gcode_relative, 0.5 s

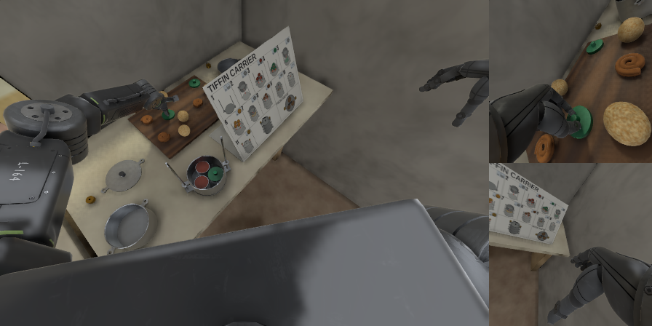R 322 -467 336, 0 0 -100, 100 0 0, 81, tips 13 -11 103, 18 89 104, 3 90 105, -11 90 102, -24 88 86. L 704 217 36, 0 0 -100, -98 -18 0, 3, tips 12 -28 105, 13 -51 106, 5 -36 62, -8 -34 56, -18 -33 50. Base. Camera 115 -13 614, 45 -8 -89, -17 -98 0

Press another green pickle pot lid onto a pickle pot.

T2 G91 G1 X0.0 Y0.0 Z0.0 A0.0 B0.0 C0.0 S0.0
T2 M100 (thumb) 1.1 -9.0 -3.7
T2 M100 (index) 2.0 8.7 -3.7
T2 M100 (middle) 0.4 -0.1 -4.1
T2 M100 (ring) 0.1 0.4 -2.7
T2 M100 (little) 0.6 0.1 -2.2
